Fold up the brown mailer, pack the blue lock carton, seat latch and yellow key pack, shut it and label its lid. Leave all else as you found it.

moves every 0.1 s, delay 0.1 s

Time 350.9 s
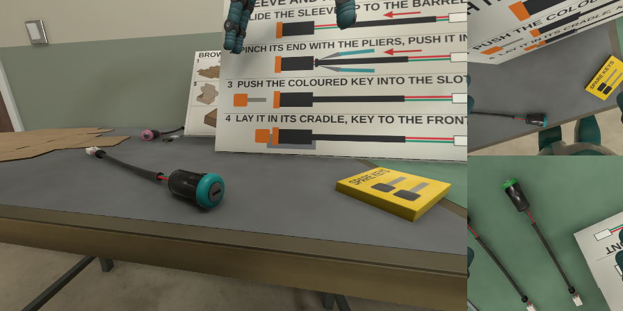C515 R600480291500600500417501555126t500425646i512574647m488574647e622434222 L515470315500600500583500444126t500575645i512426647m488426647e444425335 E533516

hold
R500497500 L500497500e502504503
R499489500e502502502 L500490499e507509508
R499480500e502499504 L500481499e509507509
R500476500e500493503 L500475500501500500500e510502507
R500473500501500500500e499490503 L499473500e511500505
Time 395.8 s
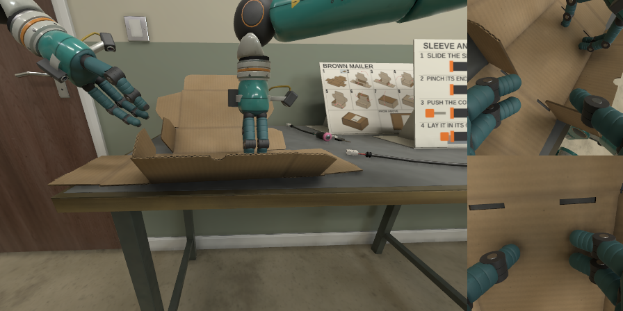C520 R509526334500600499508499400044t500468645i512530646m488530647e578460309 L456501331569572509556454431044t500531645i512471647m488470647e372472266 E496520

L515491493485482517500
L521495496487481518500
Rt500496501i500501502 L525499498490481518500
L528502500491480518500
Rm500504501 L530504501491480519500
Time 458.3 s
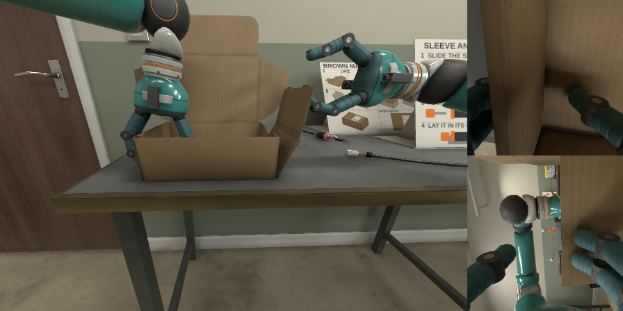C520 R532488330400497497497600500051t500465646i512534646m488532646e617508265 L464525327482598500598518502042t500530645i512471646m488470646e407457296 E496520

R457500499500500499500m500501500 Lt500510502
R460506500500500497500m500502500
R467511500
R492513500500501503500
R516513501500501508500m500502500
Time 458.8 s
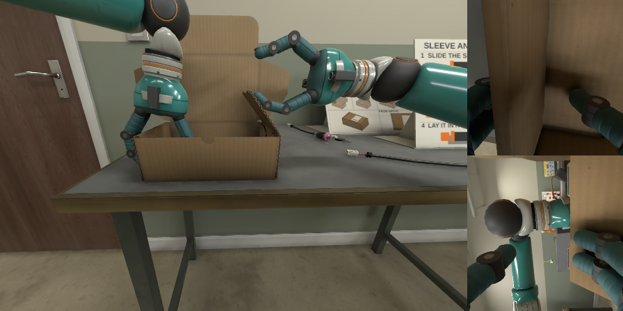C520 R511489330400498497498600500051t500465646i512533646m488533647e609510272 L464525327482598500598518502043t500530645i512471646m488470646e407457296 E496520

R529518502500500510500i500502501 Lt500510503
R530523502500500509500m500503500
R521526501500500501500
R512526501500500491500m500503500
R503519501500500481500i500502500 Lt500511502
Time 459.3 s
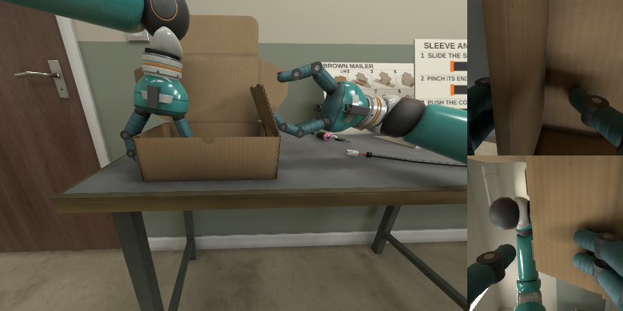C520 R522498330401487498487599500052t500465646i512533647m488534646e608519263 L464524327482598500598518502043t500530646i512471646m488470646e407457296 E496520

R496511501501500474500
R491503501501499471500m500501500
R490500500501499470500m500499500
R490499500501500471500
R490500500501500471500i500499500
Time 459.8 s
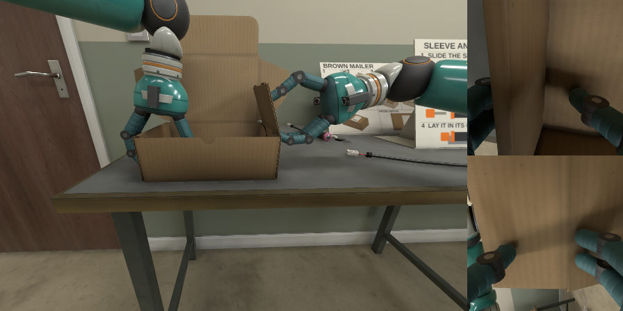C520 R520505330405532497532595501053t500465646i512535647m488535646e617499272 L464524327482598500598518502043t500530646i512471646m488470646e407457296 E496520

R490502500501500471500
R490504500501500470500
R490508500500500470500t500501500
R491512500500500471500 Lt500510501
R493517500501500476500
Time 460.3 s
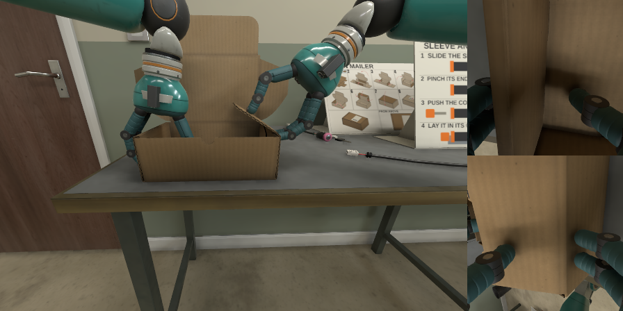C520 R516507329436577498577564502054t500464646i512534647m488535646e612479288 L464524327482598500598518502043t500530646i512471646m488470646e407457296 E496520

R495520501501500482500t500502500
R498514501500500490500
R499506501t500502500
hold
hold
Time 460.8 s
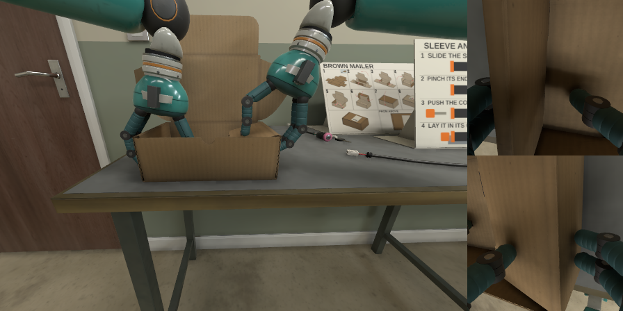C520 R514514330459591499591541502052t500465646i512534647m488535646e603475296 L464525327482598500598518502043t500531645i512471646m488470646e407457296 E496520

hold
R501503502500500497500i500495500m500496500 Lt500509502
R502505504500500494500m500495500
R501505503500500491500i500495500m500495500
R500505502501500490500t500501500i500494500m500495500
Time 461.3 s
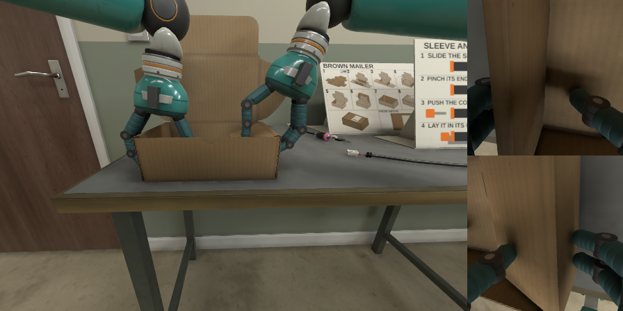C520 R515515330463593499593537502049t500465646i512531647m488532646e601475297 L464525327482598500598518503043t500531645i512471646m488470646e407457296 E496520

R500505501500500490500t500501500i500494500m500495500
R501505501500500490500i500494500m500495500
R501505501500500491500i500494500m500495500 Lt500508503
R501505501500500492500i500494500m500495500
R501504501500500493500i500499500m500495500
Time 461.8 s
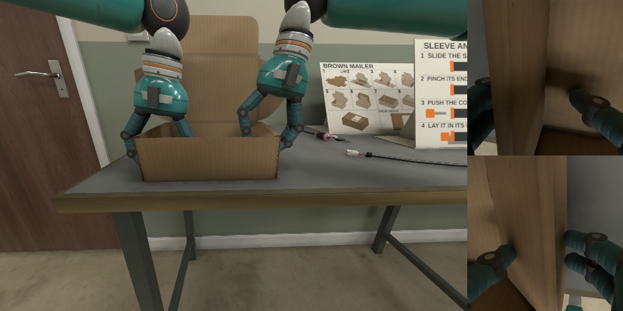C520 R515517330479598499598521503042t500465645i512523647m488525646e595472301 L464525327482598500598518503043t500531645i512471646m488470646e407457297 E496520

R501504501500500493500m500495500
Rm500495500 Lt500509502
R502503501m500495500
R503503501t500506499i500495499m500497499
R503503501t500507499
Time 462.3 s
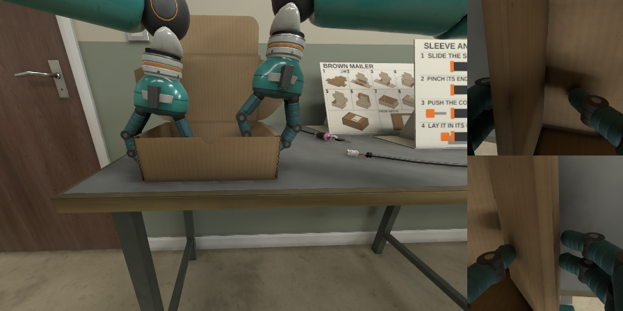C520 R516518331488599500599512503038t500465646i512522647m488519647e592471303 L464524327483598500598517502043t500530646i512471646m488470646e407457296 E496520

R503502501500500500500i500494499 Lt500509501
R504502501500500501500t500507499i500496499m500498500
Rm500497499
R503501501500500500500
R502500501500500499500t500506499i500498500
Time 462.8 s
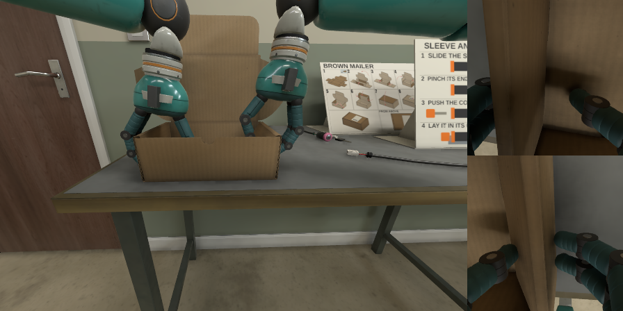C520 R518519331487599500599513503031t500468645i512516646m488516646e593471302 L464524327482598500598518502043t500531645i512471646m488470646e407457296 E496520

Rm500499500
Rt500506499 Lt500508502
Rt500506499m500499500
R500500501t500506499i500499500m500498500 L500500501500500500500
Rt500507499i500498500
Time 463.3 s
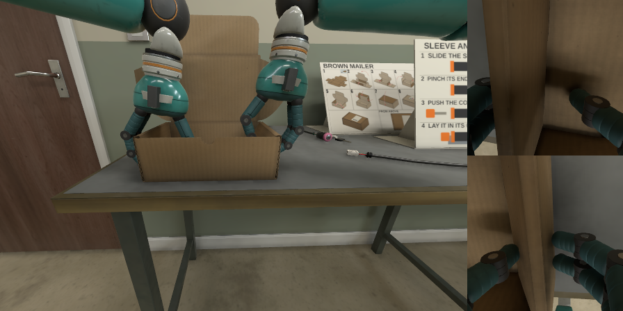C520 R518519331488599500599512503028t500469645i512514646m488514645e593471302 L464525327482598500598518502043t500531645i512471646m488470646e407457296 E496520

Rt500507499i500497499m500496500 Lt500505501
Rt500508499i500495499m500495499
Rt500508498i500494498m500493498 Lt500501500
R500501500t500509498i500493498m500492498
Rt500509497i500492497m500491497 Lt500499500
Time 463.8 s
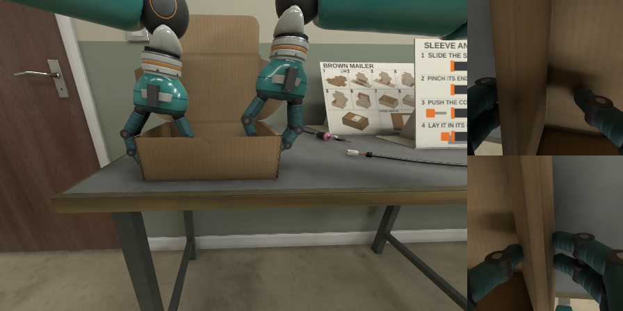C520 R518519331488599500599512503023t500473645i512513646m488513646e593471302 L464524327483599500598517503048t500535646i512471646m488470646e407456296 E496520

Rt500510497i500492497m500491497
Rt500510497i500492497m500491497 Lt500499500
Ri500492498m500491497 Lt500499500
R500500500t500511497i500491497m500490496 Lt500499500
R501501500t500512497m500490496 Lt500499500
R501501499t500514496i500490496m500489496 Lt500499500
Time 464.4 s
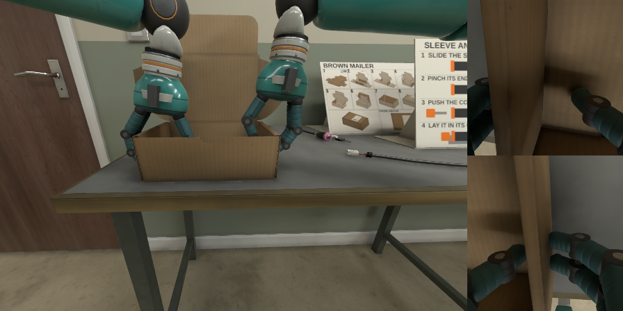C520 R518519331488599500599512503017t500476645i512510645m488510645e593471302 L464524327483598500598517503045t500533646i512471646m488470646e407456296 E496520

Rm500489496
R501501500t500516495i500489496m500488495 Lt500498500
hold
Rt500518494i500488495m500487494
hold
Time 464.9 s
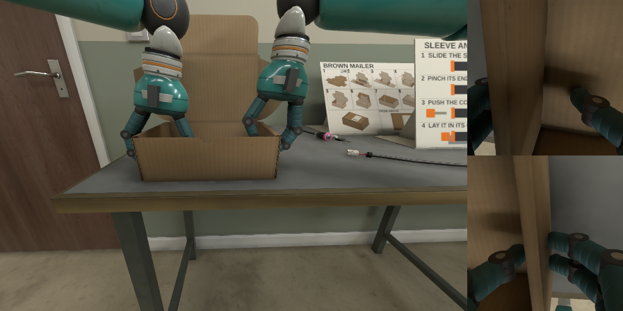C520 R518519330487599500599513503016t500476645i512509646m488509645e593471302 L464524327483598500598517502044t500532646i512471646m488470646e407457296 E496520

Rt500519493i500487494m500486494
Lt500499499
Rt500521492i500486493m500485493
L500501500
Rt500522491i500485493m500484492
R500501500500500502500
R501501500500500506500t500524490i500484492m500482491
R501500500500500509500
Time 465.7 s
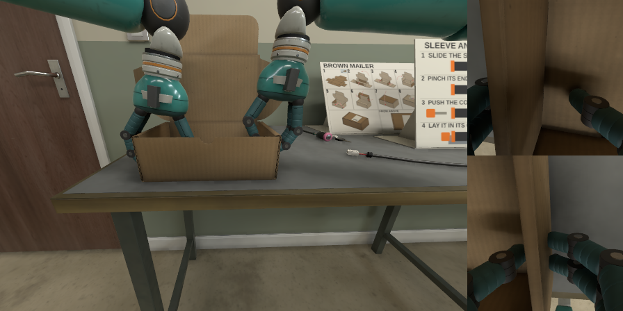C520 R518519330486599500599514503015t500476645i512508645m488509645e594471301 L464524327483598500598517503043t500530645i512471646m488470646e407457296 E496520

R501500501499500510500 Lt500501501
R500499501499500511500t500526489i500483492m500481491
R500498501500500511500
R500498500500500510500t500528488i500483492m500481491
hold
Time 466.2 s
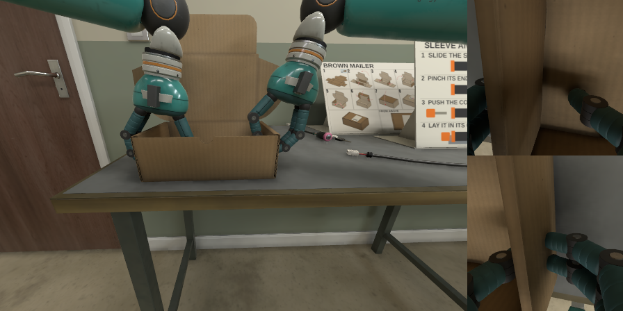C520 R518519331469595499595531503013t500477645i512507644m488507644e601475297 L464524327483598500598517503042t500529645i512471646m488470646e407457296 E496520

Lt500503501
hold
R500500500t500522489i500483492m500481490
Lt500504501
Lt500504500
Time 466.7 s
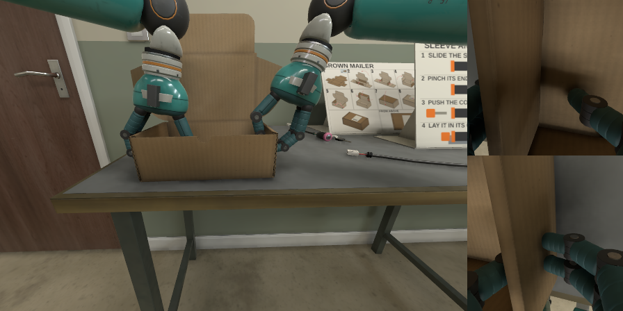C520 R518519331465594499594535503005t500482644i512505644m488505644e603475295 L464524327483598500598517502042t500529646i512471646m488470646e407457296 E496520

hold
Lt500504500
R499499500
Lt500504501
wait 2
R499499500500500504500
R499499500500500507500
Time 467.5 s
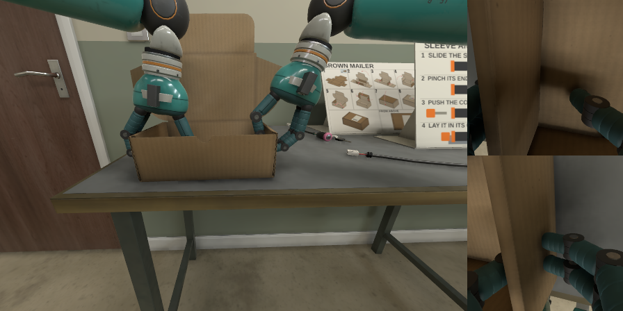C520 R518519331466594499594535503005t500482644i512504644m488504644e603475296 L464524327483598500598517502044t500531645i512471646m488470646e407456296 E496520

R500499500500500509500
R500499500500500509500 Lt500503501
R500498501500500509500
R500498501500500509500
Rt500525487
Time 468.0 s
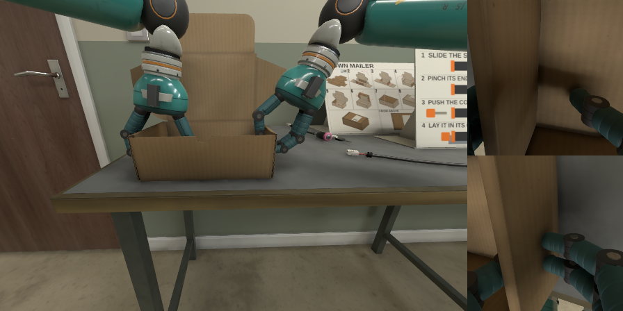C520 R518519330456590499590544503007t500481645i512505644m488505644e606478292 L464524327483599500598517502043t500531645i512471646m488470646e407456296 E496520

R499497500
R499497500499501505500
hold
R500498500500500505500
hold
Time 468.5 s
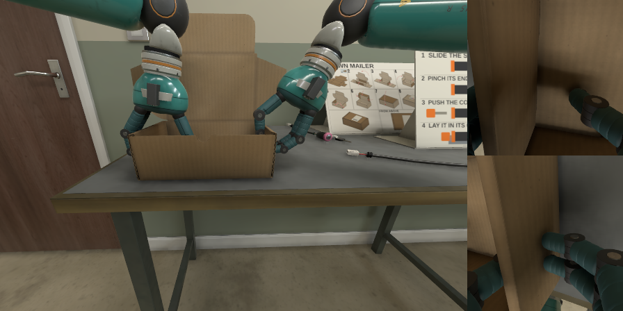C520 R518519331454589499589546502008t500480645i512505644m488505644e607478292 L464524327483599500599517503043t500530645i512470646m488470646e407456296 E496520

R499498500500500504500
R498498500500500499500
R498499500500500494500
R498500500500500491500 Lt500504501
R498502499500500489500
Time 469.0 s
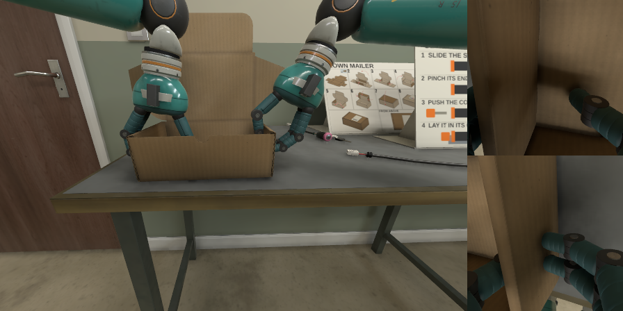C520 R518519331460592499592540503006t500481644i512505644m488505644e604477294 L464524327483599500598517503043t500531646i512470646m488470646e407456296 E496520

R498502499500500488500
R499503499500500488500 Li500500501
R499503499500500487500 Lm500500501
R498503499500500486500
R498503499500501486500t500521490m500480489
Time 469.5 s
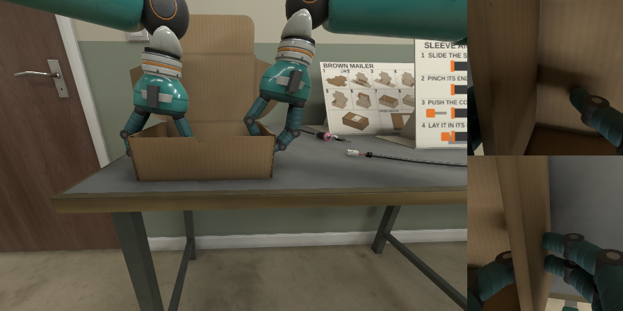C520 R517519331482598500598518503004t500484643i512505644m488505644e595473301 L464524327483598500598517502044t500531646i512470647m488470646e407457296 E496520

R499504500500500486500 Lt500503500
R500504500500500491500
hold
hold
L500487500t500502500i500501499
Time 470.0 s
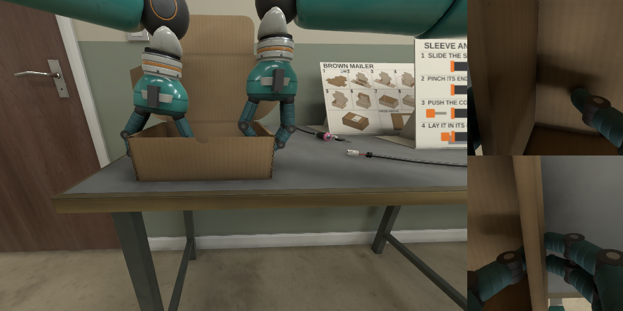C520 R517519331499600500600501503003t500485642i512505645m488505644e586470305 L464524327483598500598517503046t500532645i512469647m488469647e407457296 E496520

L500472500
L502457499t500499500
Rt500519491i500481490m500478488 L504452496499499499500t500498500
L505456495496493494500t500497500m500501499
L506466495492486488500t500498500i500502500
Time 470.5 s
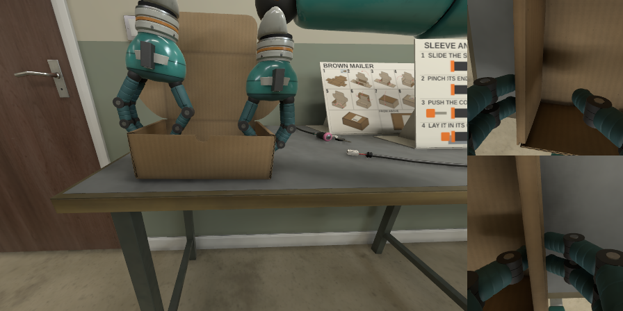C520 R517519331499600500600501503003t500485642i512505645m488505645e586470305 L465508326483599500599517503047t500533646i512469647m488469647e406449295 E496520

L505478495489481484500i500501500
L505487495488480483500
L504492496489480483500
L505494496489480483500
L505494495488480483500e480508488
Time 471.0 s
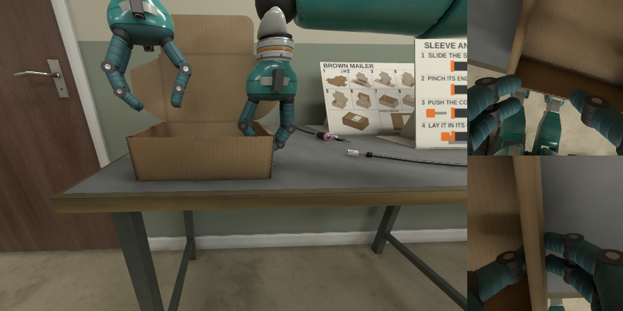C520 R517519331499600500600501503003t500484643i512505645m488505645e586470305 L468496323514597481594494534044t500531646i512471646m488470646e399449291 E496520

L505494495488480483500
L505494495489480482500
L506496494489480482500
L507497493489480483500
L508498493489480483500
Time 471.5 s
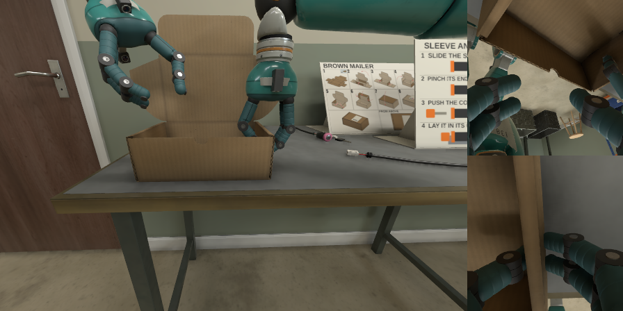C520 R517519331499600500600501503003t500484643i512505645m488505645e586470305 L473493319552581473569478569044t500531646i512471646m488470646e388455284 E496520

Rt500519492m500478487 L510500493489480482500
L512502493488480482500
L515504492488480483500
L518506491489480483500
L519508491489480483500
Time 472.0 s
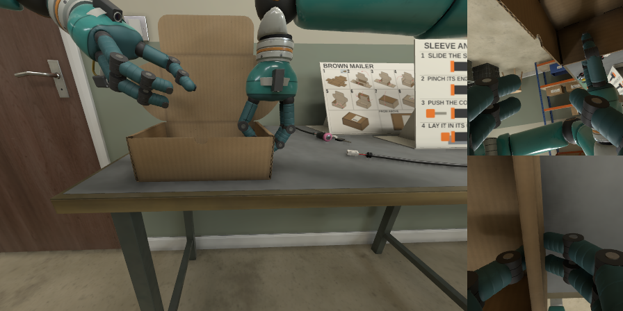C520 R517519331499600500600501503003t500484643i512504645m488504645e586470305 L480492315582554484531480593044t500531646i512471646m488470646e377463273 E496520

L520509491489480483500
L522509491489479482500
L523509491490480482500
L530510491490480483500
L538511493490481485500
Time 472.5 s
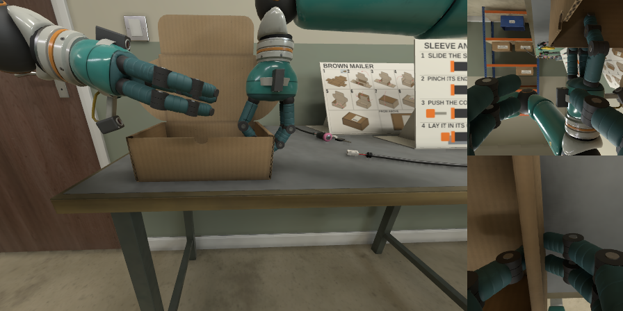C520 R517519331499600500600501503003t500484643i512504645m488504644e586470305 L492496311596524510490498599044t500531646i512471646m488470646e372474265 E496520

L544511498493487489500
L548511502497494495500
L544513505
L534516507500499500500
L518517504
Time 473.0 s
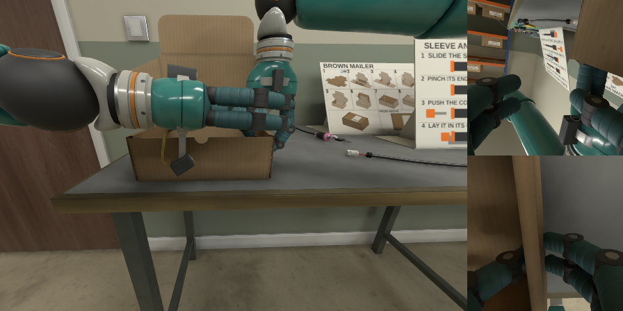C520 R517519331499600500600501503003t500484643i512504645m488504644e586470305 L515502310596511527472512595044t500531646i512471646m488470646e386481280 E496520

L506517501
L500510501
Rt500519492i500481489m500478486
L500504500
Lt500501500
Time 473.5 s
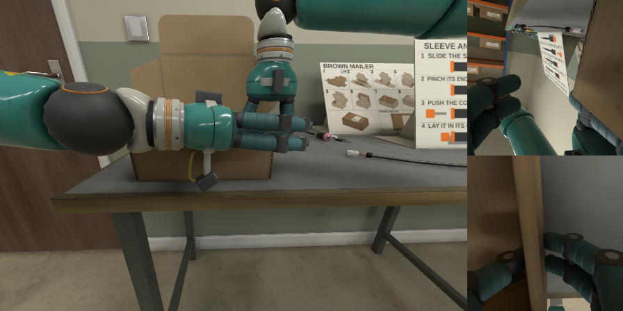C520 R517519331499600500600501503003t500484643i512504645m488504644e586470305 L520507311596510528471511595043t500530645i512471646m488470646e391487282 E496520

hold
R500500501500500500500
hold
hold
Lt500502500
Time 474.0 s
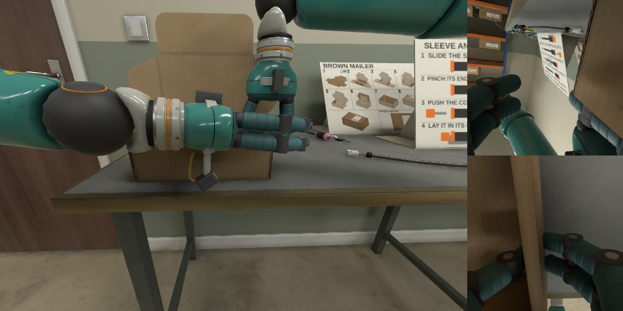C520 R516519331499600500600501503004t500483643i512504645m488504644e586470305 L520507311595510528471511595043t500530645i512471646m488470646e391487282 E496520

R500500500500500500500
hold
hold
hold
Rt500518493i500483490 L498501500t500503501i500498500m500499500
Rt500509497i500491496m500489494 L491488499499502501500t500512500i500490500m500490500
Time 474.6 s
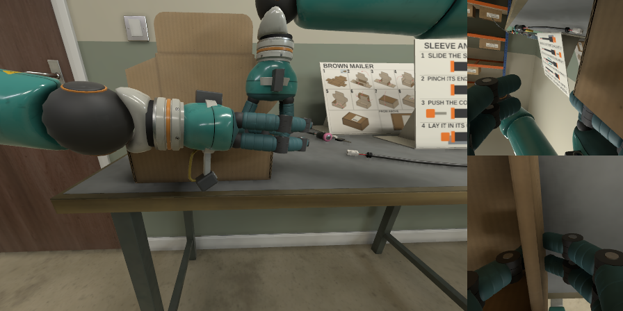C520 R516519331498600501600502503004t500483643i512504645m488504644e586470305 L520507311595510528471511595044t500531645i512470646m488470646e391486282 E496520

Rt500500499i500501500m500501500 L480474498501504502500t500519500i500486500m500486500
Rt500499500i500502500m500502500 L464473497505508506500t500515499
R501501500t500498500i500503500m500503500 L451484495509513511500t500505500
Rt500497500i500503500m500503500 L444489495511516513500t500499500
R501500500t500490501i500514501m500514501 L443491496511517514500t500497500
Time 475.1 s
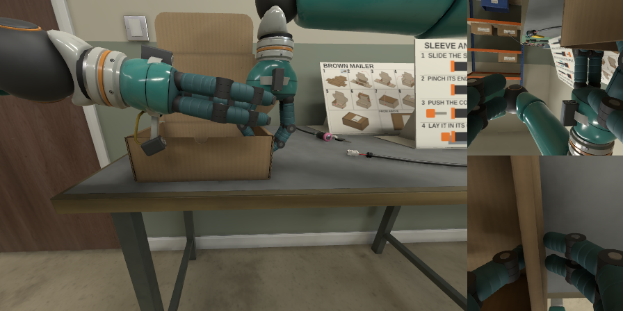C520 R516519331498600501600502503009t500481644i512507645m488507645e586470305 L502498309597520515484499599073t500548645i512457646m488457646e379474274 E496520

R502493499499500498500t500480501i500524501m500524501 L444490496511517514500t500498500
R502484499t500484501i500522501m500522501 L445489495509516514500
R501472498t500493501i500515501m500515501 L447488488504508517500
R502464497t500501500i500507500e500475501 L448486481499500522500
R509462491t500502500e509468497 L450485477497496524500
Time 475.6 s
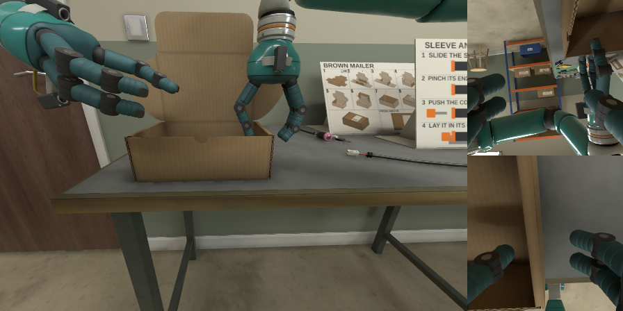C520 R517508330500600500600500503051t500464645i512532647m488532646e586463305 L469492303586551499509486599072t500545645i512457646m488456646e365455252 E496520

R518466485e518474492 L450486478496495524500
R526471480i500501500 L450486478496494524500
R532476478500502500500e532479482 L450486478496494524500
R541483477500510500500e540477474 L451487477496495524500
R549487477499518500500e547481466 L451486477496495524500
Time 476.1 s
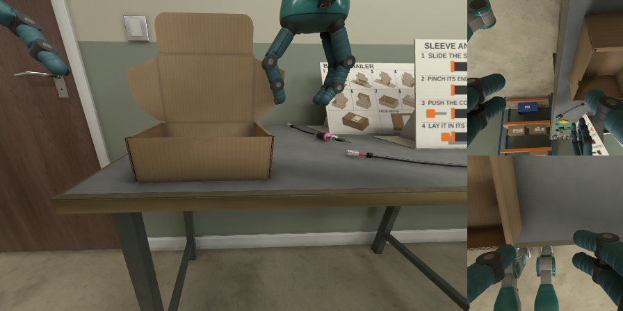C520 R530494321500600501600500500051t500465645i512533646m488533647e597453300 L444487293559580503503494600072t500545645i512457646m488456646e363440234 E496520

R553490478499522500500 L451487478496494524500
R551491479499522500500 L450487478496494525500
R532494487499513500500 L450487478496495525500
R510498496 L451488478496495524500
R500500501499501499500 L450489479496494524500
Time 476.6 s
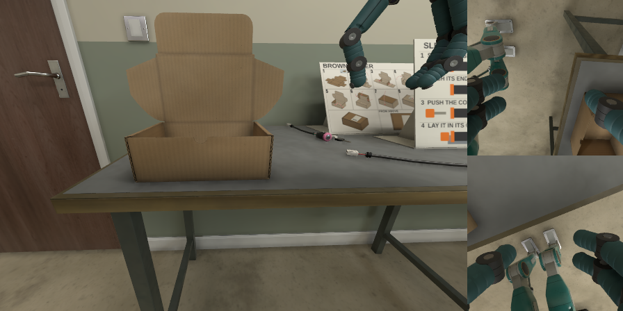C520 R552489311499600500595501469051t500465645i512533646m488533647e618445281 L417480281518598502495499600072t500545645i512457646m488456646e365433219 E496520

R499500501 L451489479496494525500e503496485
L451489478496494525500
L454489479496494523500
L471493487497497515500
L490498496
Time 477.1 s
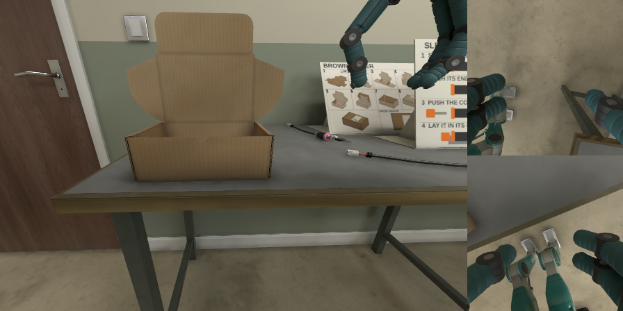C520 R552489311500600500595500468051t500465645i512533646m488533647e618445281 L390474270477597497484500599072t500545645i512457646m488456646e368429208 E496520

hold
hold
hold
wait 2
B500499500
B501497499
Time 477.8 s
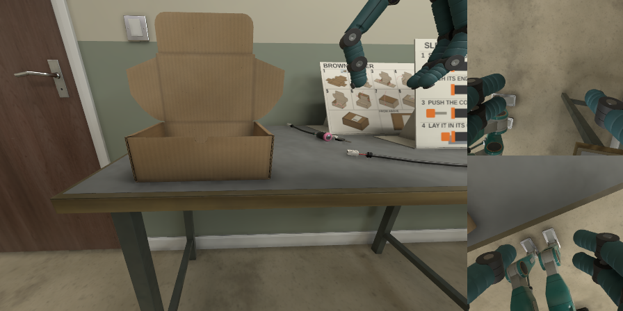C520 R552489311500600500595500468051t500465645i512533646m488533647e618445281 L389474270474597496484500599072t500545645i512457646m488456646e368428208 E496520

B501496499
B502495499
B502494499
B503492498
B503491498
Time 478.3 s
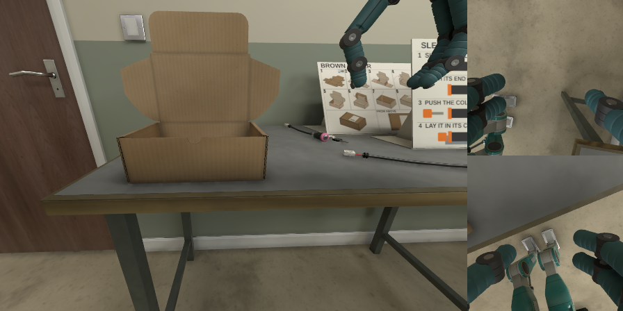C520 R552489311500600500595500468051t500465645i512533646m488533647e618445281 L389474270475597496484500599072t500545645i512457646m488456646e368428207 E496520

B503490498
B504489497
B504487497
B504486497
B505485497
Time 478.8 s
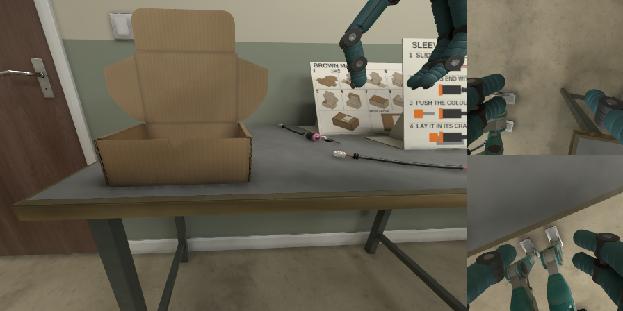C520 R552489311500600500595500468051t500465645i512533646m488533647e617445281 L389474270475597496484500599072t500545645i512457646m488456646e367428207 E496520

B506483496
B506482496
B506481496
B506480496
B507479495
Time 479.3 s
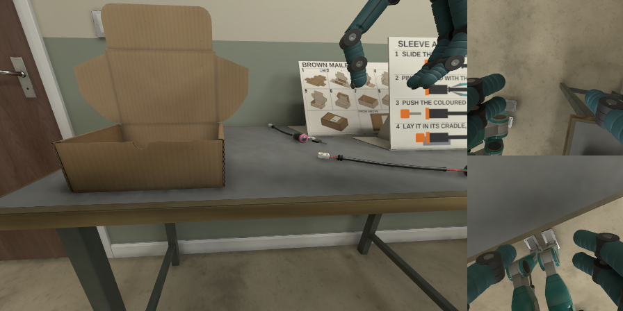C520 R552489311500600500595500468051t500465645i512533646m488533647e618445281 L389474270474597496484500599072t500545645i512457646m488456646e368429208 E496520

B507478495
B508476495
B508475495
B508475494
B508474494
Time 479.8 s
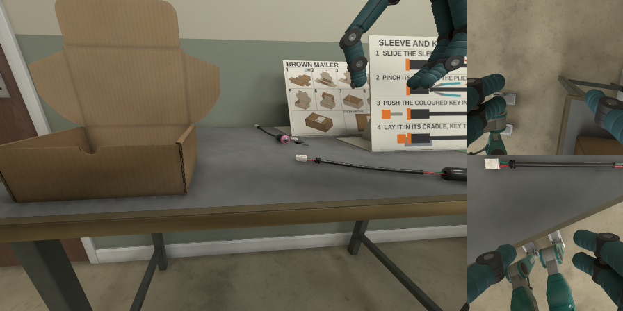C520 R552489311500600500595500468051t500465645i512533646m488533647e617445281 L389474270474597496484500599072t500545645i512457646m488456646e367428207 E496520

B509473494
B509472494
B509471493
B510469493
B510469493
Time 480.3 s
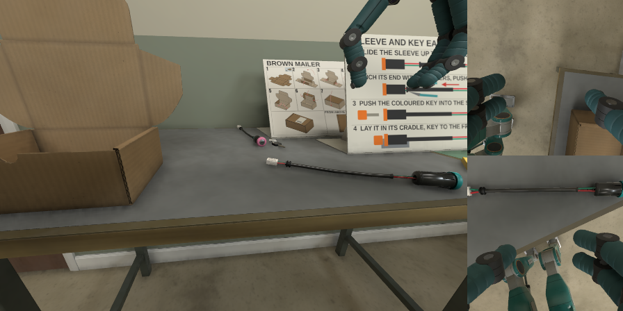C520 R552489311500600500595500468051t500465645i512533646m488533647e616445281 L389474270474597496484500599072t500545645i512457646m488456646e366429207 E496520

B510468493
B511467493
B511466493
B511466492
B511465492
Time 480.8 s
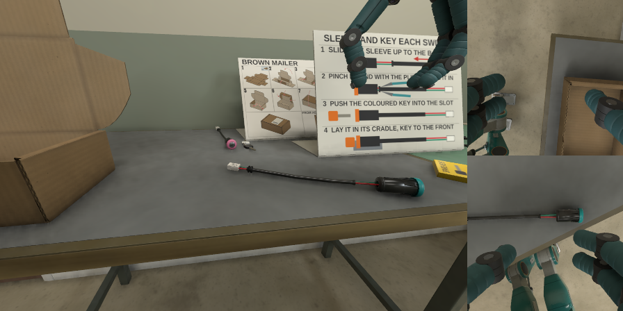C520 R552489311500600500595500468051t500465645i512533646m488533647e616445280 L389474270474597496484500599072t500545645i512457646m488456646e366428206 E496520

B511464492
B512463492
B512463492
B512462492
B512462491
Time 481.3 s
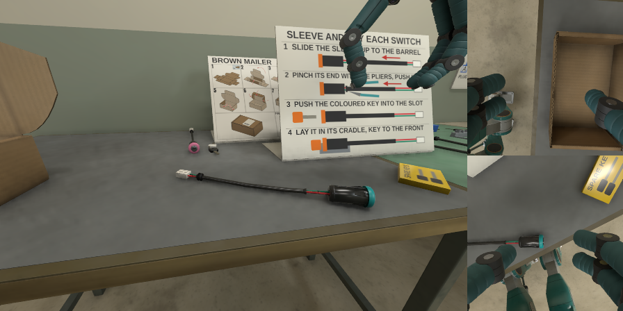C520 R552489311500600500595500468051t500465645i512533646m488533647e616445280 L389474270474597496484500599072t500545645i512457646m488456646e366428206 E496520

B512461491
B513461491
B513460491
B513460491
B513460491
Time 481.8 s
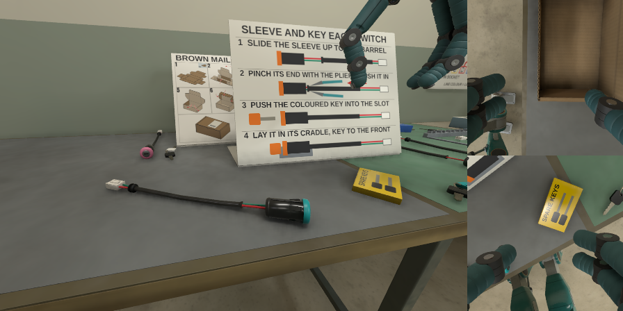C520 R552489311500600500595500468051t500465645i512533646m488533647e616445280 L389474270474597496484500599072t500545645i512457646m488456646e366428206 E496520

B513460491
B513459491
B513459491
B513459491
B513458491
